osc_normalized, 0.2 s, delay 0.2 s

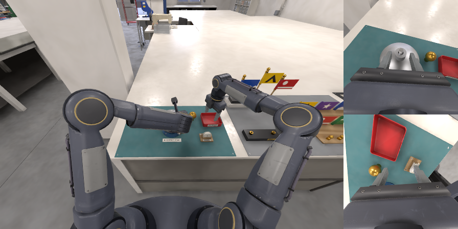R 573 -240 141, 0 0 -100, -89 -46 0, 72. L 553 -5 169, 80 18 -57, 22 -98 0, 50. Base. Head 0 45. Camera 55 -1 664, 71 0 -71, 0 -100 0

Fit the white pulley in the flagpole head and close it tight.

[0.000, 0.000, 0.000, 0.000, 0.000, 0.000, -0.30, 0.012, 0.002, -0.009, 0.000, 0.000, 0.000, 0.10, 0.000, 0.000, 0.000, 0.000, 0.000]
